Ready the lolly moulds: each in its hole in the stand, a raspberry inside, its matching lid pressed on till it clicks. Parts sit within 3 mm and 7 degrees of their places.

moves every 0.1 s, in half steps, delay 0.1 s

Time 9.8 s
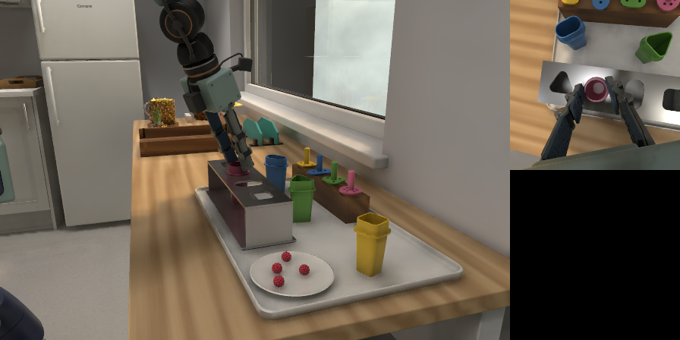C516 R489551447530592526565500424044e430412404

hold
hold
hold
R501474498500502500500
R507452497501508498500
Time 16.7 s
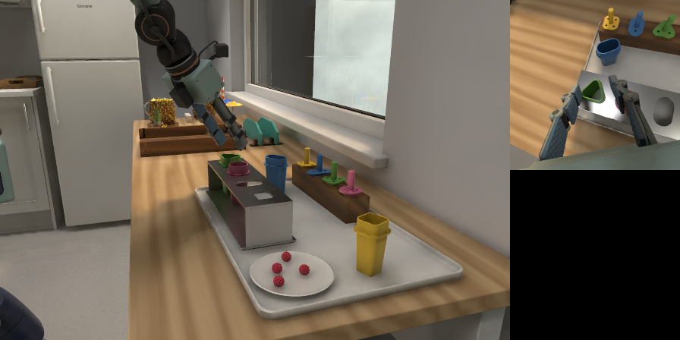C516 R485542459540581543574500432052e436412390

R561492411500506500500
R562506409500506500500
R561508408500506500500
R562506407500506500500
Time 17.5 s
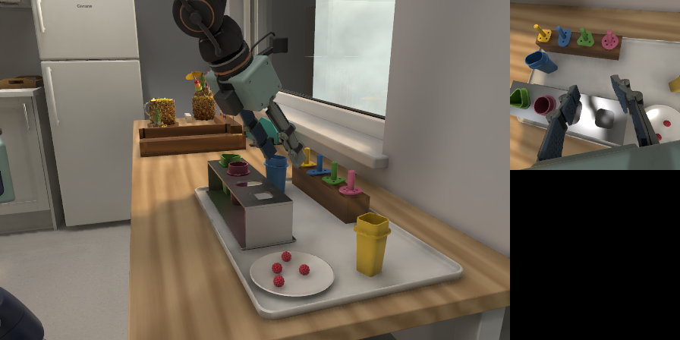C516 R512541419542581540568500427059e437417359

R561508408501506498500
R561508408499506497500
R561508408498506499500
R562510409500506500500e511534457
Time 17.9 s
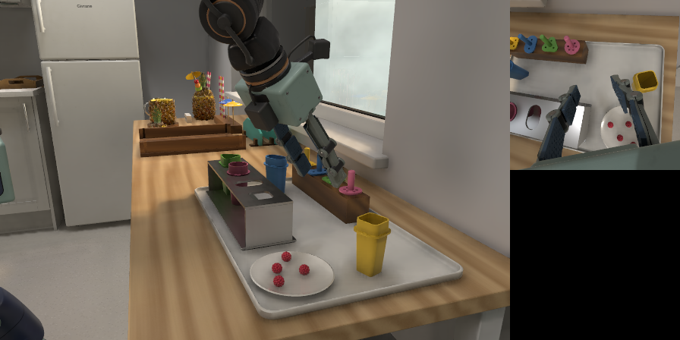C516 R525543399545581538564500424059e439423348

R559514412500506500500e513540454
R544520431
R527520458
R513514483
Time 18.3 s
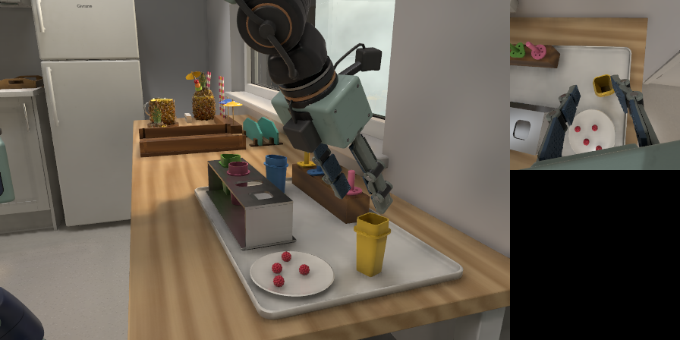C516 R536546383545581537562501422059e442431339

R504506493
hold
hold
R506512506500502500500
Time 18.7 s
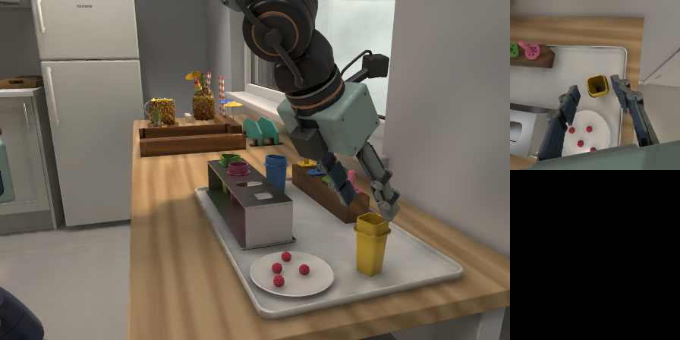C516 R538547381546581536562500422059e443434337

R511524509
R513528509498502499500
R511524505498502499474
R505516503
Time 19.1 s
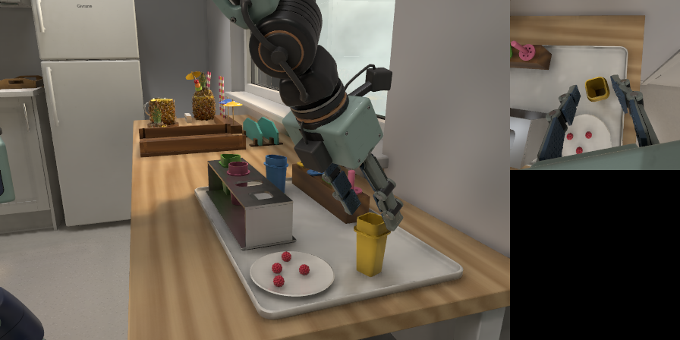C516 R540552383546581536561500421059e446436338

R503506502
hold
hold
hold
hold
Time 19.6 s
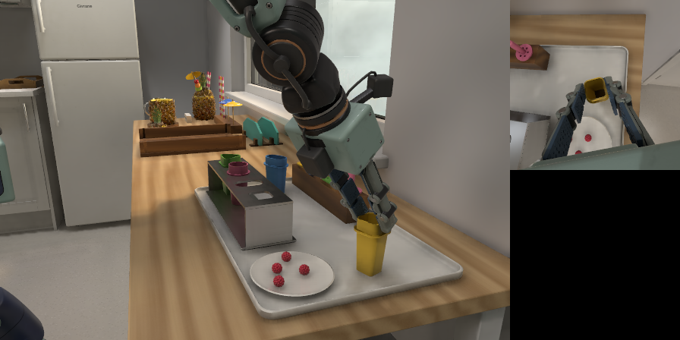C516 R540553383547581535561500421036e448437339

hold
R496482502
R490460508500502500500
R472444522500508500500
R453440537500512500500
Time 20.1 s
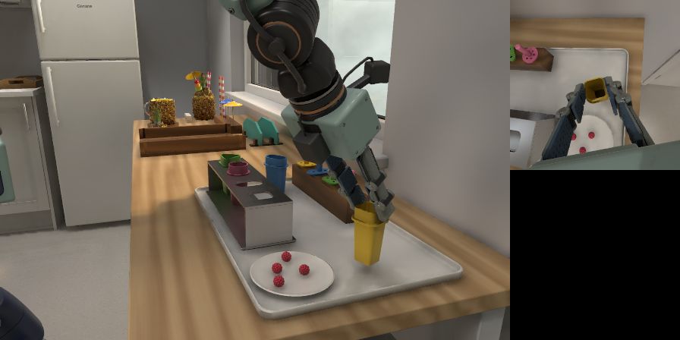C516 R539548384547581535560500420036e446434340

R440442545500516500500
R436450549500518500500
R432456554502518501500
R431460556501518503500
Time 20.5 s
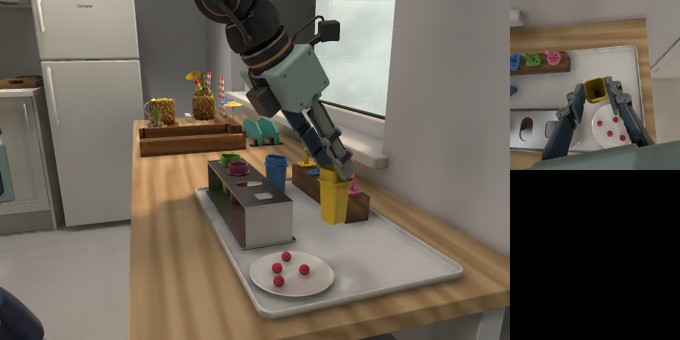C516 R525537394552581528549499413036e435418352

R430462555501518503500
R429466556500518500500
R429476556500516500500
R430488555500514500500
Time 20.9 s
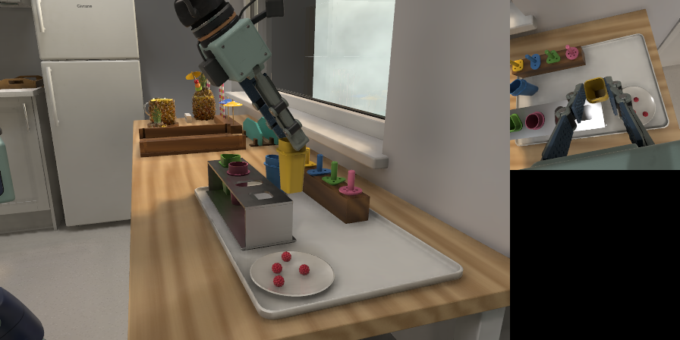C516 R510529406555581521537499407036e421407369

R450508537499510502500
R473520521
R489518510
R496508502502500501500
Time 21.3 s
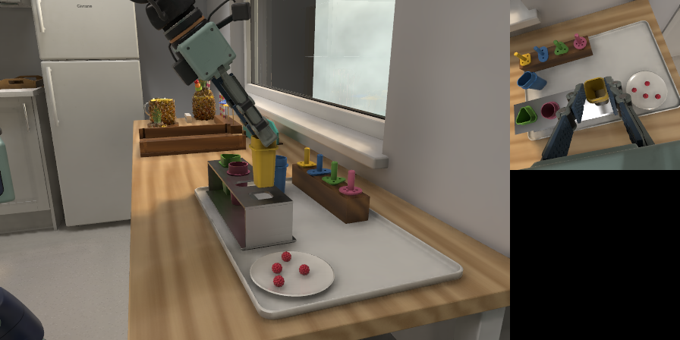C516 R500531414556581517531499405036e414403381

hold
hold
hold
hold
R498526499
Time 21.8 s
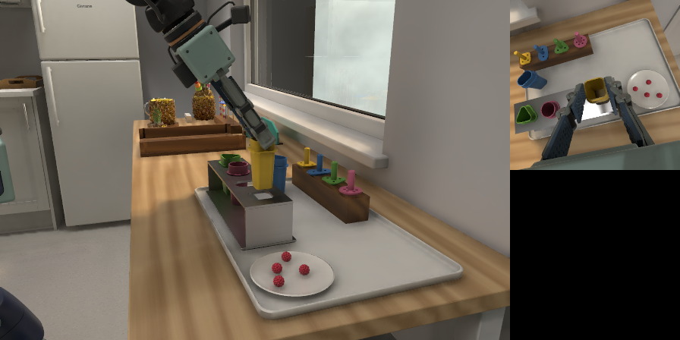C516 R500531414556581518531500405036e415404380

R494554498
R496574500
R497580498
R498566499
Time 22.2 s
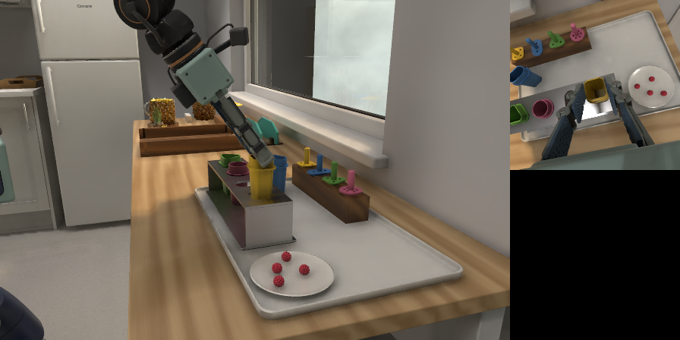C516 R499541414556581518531500405036e427408375

R498544499497500501512
R498520499
R500506500500500500500
R500500500
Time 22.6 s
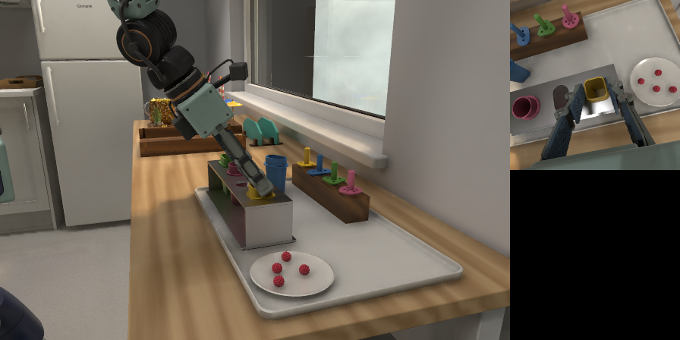C516 R499551414556581518531499405045e439415372

hold
hold
R501478503
R502456508
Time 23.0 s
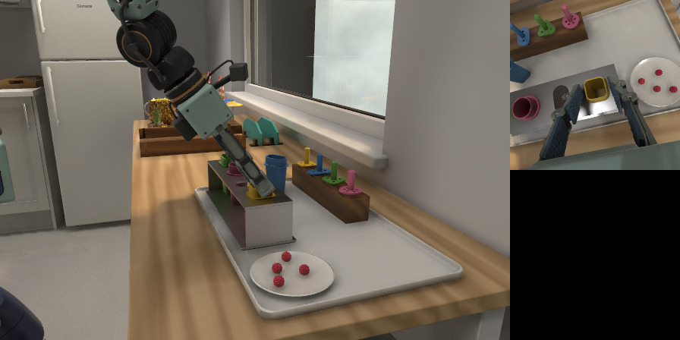C516 R499551414556581518531500405049e439415371

R505450537499498502500
R511458569498498503525
R514474594498498506500
R514488601498498506500
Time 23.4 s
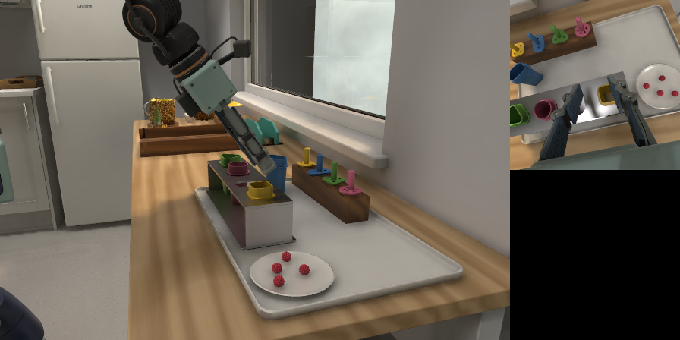C516 R500542421554582518532500405049e430409381

R513500603497498505500
R514508604497498505500
R513512603498498503500
R512514600500498504500
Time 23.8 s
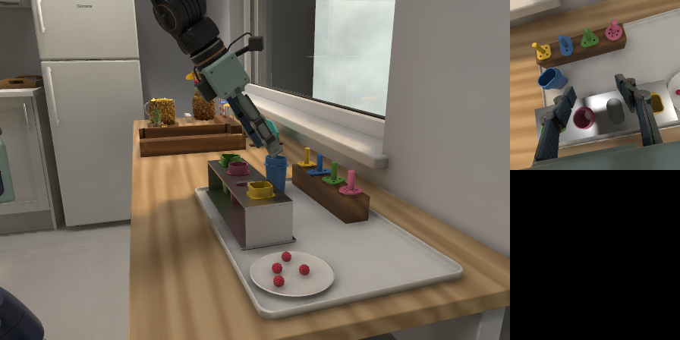C516 R504541443550585517533500406074e430411400

R512516600500498504500
R511518595500498504500
R508520574
R506520546
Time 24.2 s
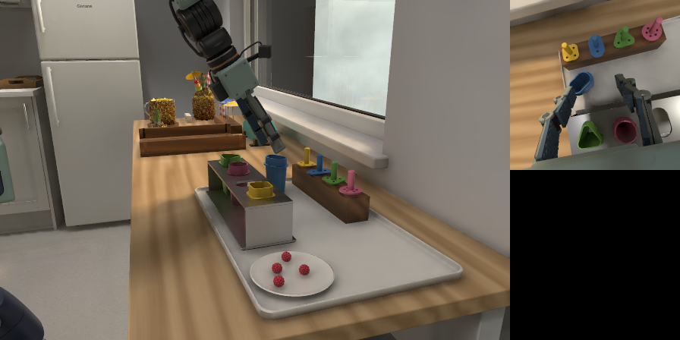C516 R506545465547587517534500406074e438418410

R502512523500500500500
hold
hold
hold
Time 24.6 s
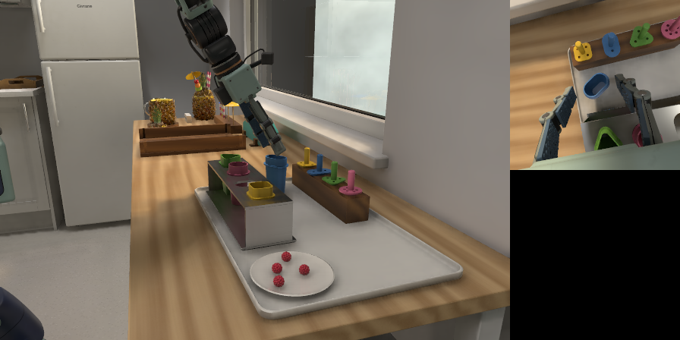C516 R507548471547587517534500406074e441421414

R504512500
R508524503500498500500
R510530504
R509524501500500500473
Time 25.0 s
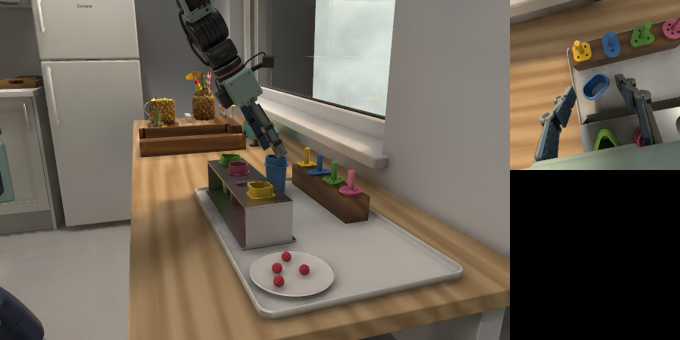C516 R508550471546587517535500406074e442423415

R504514500
R502506501501500498500
hold
R500500500
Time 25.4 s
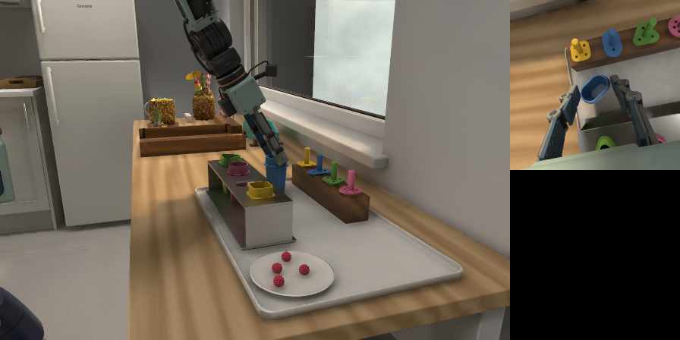C516 R509554472547587517535500406051e443425417

hold
R500500500500500500494
hold
hold
R500478500500496500500
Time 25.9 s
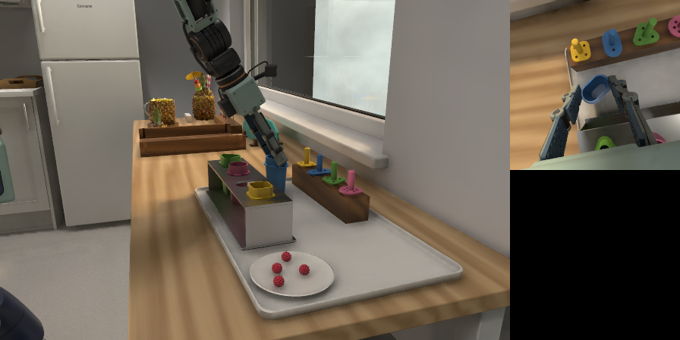C516 R509554472547587517535500406050e443425417

R498454496502492501500
R495436485502482501500
R493436474501472503500
R488444466501466503500
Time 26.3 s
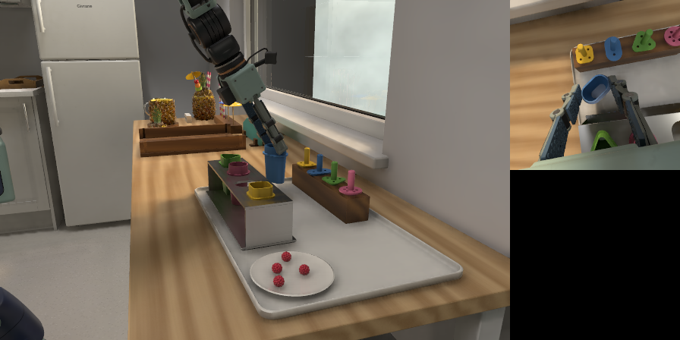C516 R508545470546586521541500409050e441420410

R487452461502464501500
R486460455502464501500
R483466452502464501500
R483470449502464501500
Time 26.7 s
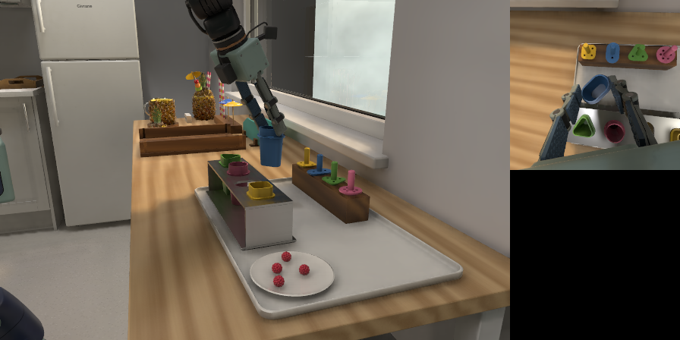C516 R506535462539587532563500423050e440415389

R482474446502464501500
R481476445502464501500
R480480442502462501500
R480484442502462501500
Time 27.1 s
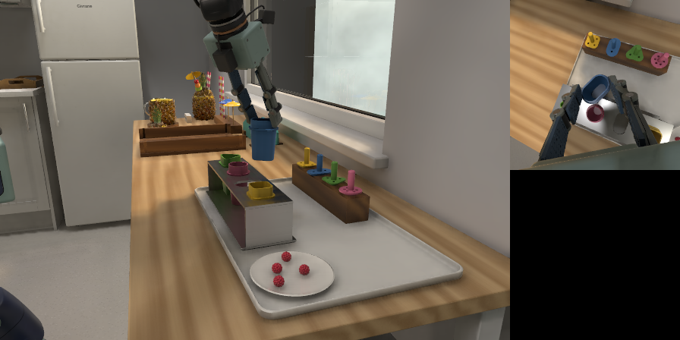C516 R502529450529587540581500442050e441418363

R481488440502464501500
R479496439502464501500
R478508438502464501500
R482526453500474500500
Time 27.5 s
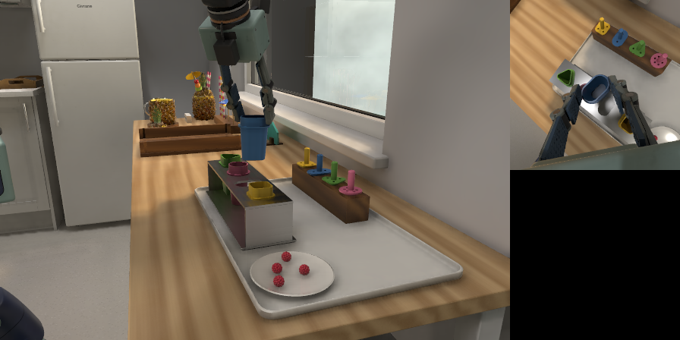C516 R497526437517587547594500466050e441432337

R489538472499486502500e506532473
R495528490499494502500e506512494
hold
hold
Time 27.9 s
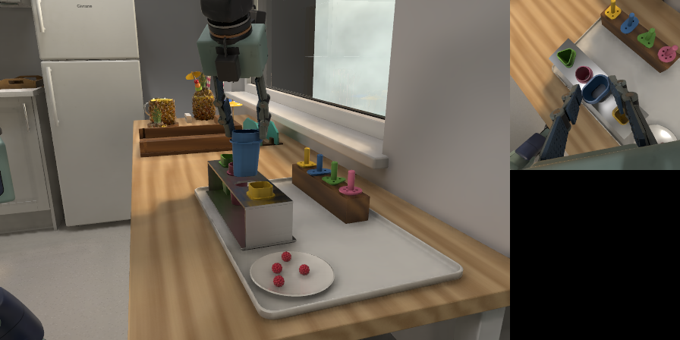C516 R495532430510587549598500479050e441440328

R500500500
hold
R502502497498500496500
R504502493495500492500
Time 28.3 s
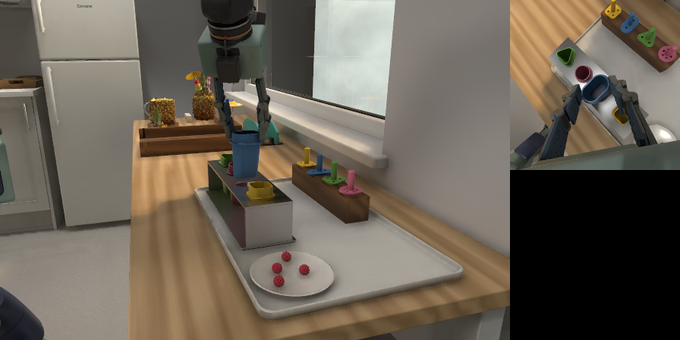C516 R495532430510587549598500479050e441440329

R504502493
R502500497
hold
hold
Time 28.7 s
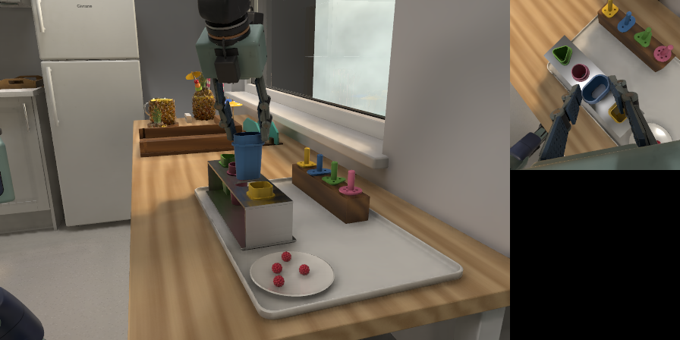C516 R495532429513587547598497479050e440438330

R500524500
R500552500498500499500
R499572502
R497574501
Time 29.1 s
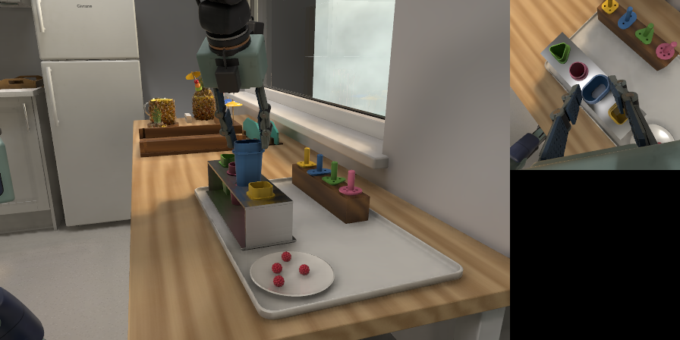C516 R496538429513587547598496479050e442439330

R498560499
R499540497500500500511
R499520497
hold
